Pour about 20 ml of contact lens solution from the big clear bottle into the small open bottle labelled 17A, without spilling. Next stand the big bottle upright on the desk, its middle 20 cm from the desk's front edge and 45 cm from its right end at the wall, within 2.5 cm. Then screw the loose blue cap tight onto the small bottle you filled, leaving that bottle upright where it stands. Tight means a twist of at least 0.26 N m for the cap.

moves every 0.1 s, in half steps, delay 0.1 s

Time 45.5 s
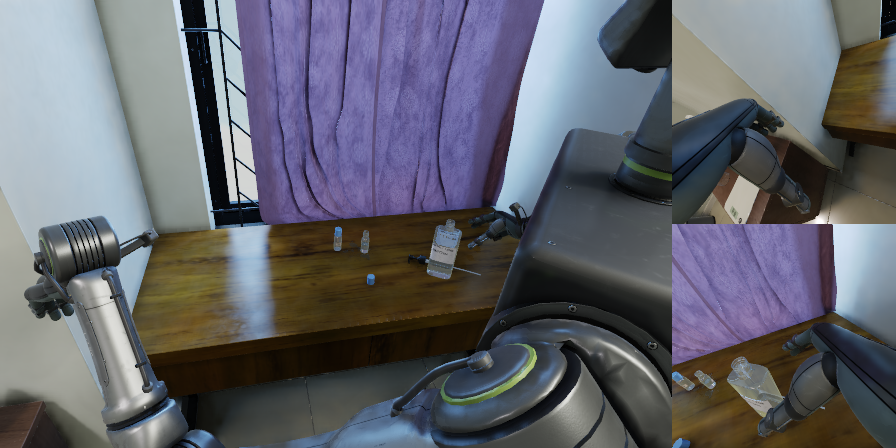C533 R622671513431568524532499595114t518488647i528624649m507624649r488547579l474545575e708584442 L403629372500600500584500446114t518513647i525376648m505376649r485375645l467377622e461632307

R476478505508494494500l501500498
R454460512513488488500t500504501i500498500l500502496
R429442518517482480500i500498501m501500500r500501499
R410434517520476473500t500507502i500496501m500498500r500501498l500501498
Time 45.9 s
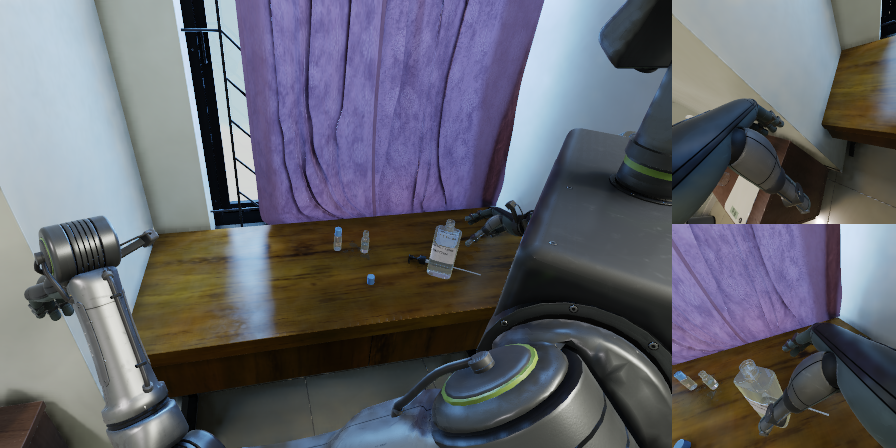C533 R619669514432569525530495595114t517489647i528622649m507622649r488547579l475545572e707583444 L403629372500600500584500446114t518513647i525376648m505376649r485375645l467377622e461632307

R404434515520474467500t501501501i500496500r500501500
R404444509521472464500t501501500m500496500
R410456503518470464500i500498499m500496500r500500501
R412472496516466465500i500496500m500496500
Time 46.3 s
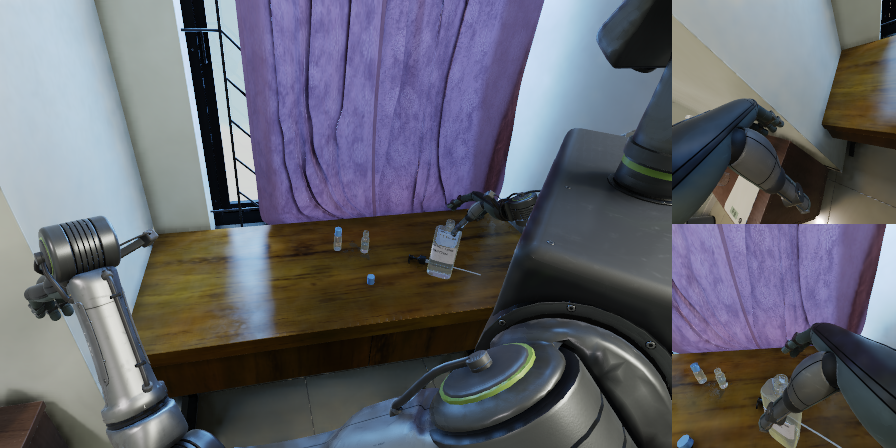C533 R603659518443579524512480597108t518492648i528617649m507619649r488548579l475547571e701579454 L402629372500600500584500446114t518513647i525376648m505376649r485375645l467377622e461632307

R416488491512464466500m500496500
R416504488510462467500t499503500i500495500m500496500
R415518486507460470500t499502499m500496500
R412530486507458472500t500505500i500496500m500496500
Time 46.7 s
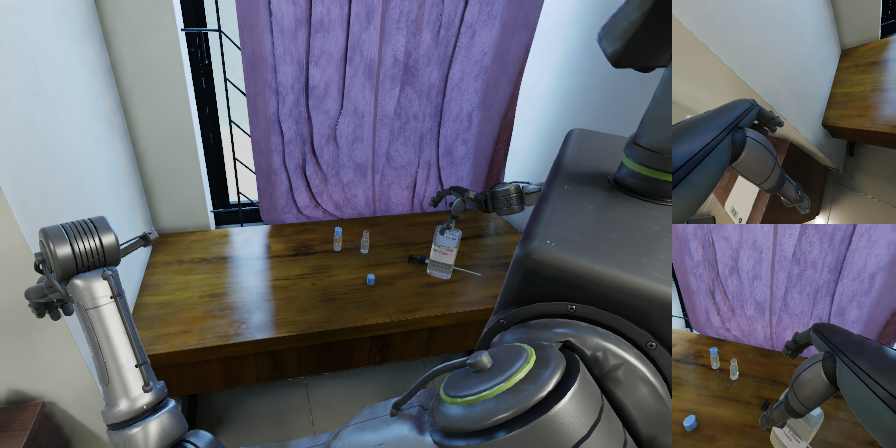C533 R590658517455587519489473596099t518496649i528611649m507614649r488548579l475547571e695585459 L403629372500600500584500446114t518513647i525376648m505376649r485375645l467377622e461632307

R410538483506456475500t500503500m500495500
R407546480506454475500t500505500i500496500m500495500
R408552477506454475500t500503500m500495500
R409558476504454475500t500505500i501496500m500495500
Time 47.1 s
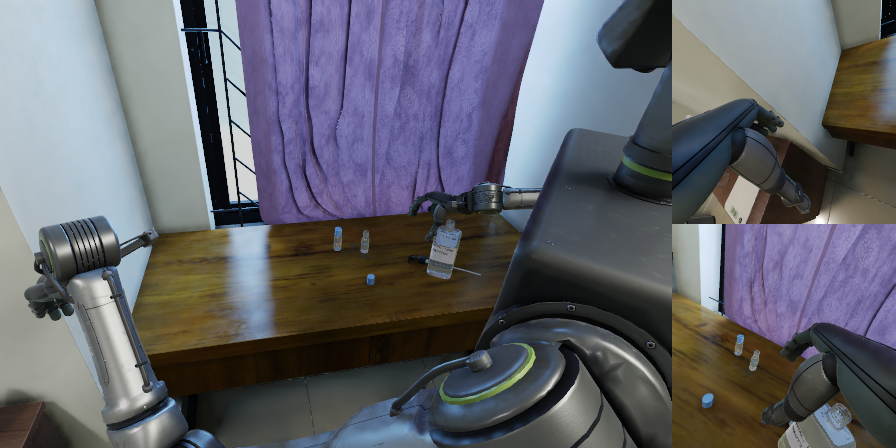C533 R576665514464592512463474589089t518501648i528607649m507608649r488548579l475547571e688603459 L403629372500600500584500446114t518513647i525376648m505376649r485375645l467377622e461632307

R414562475504454475500i501497500m500496500
R421566474502454473500t500505500i500495500m500495500
R429568476502454473500t500503500
R436568478501456474500t500505500i500495500m500495500
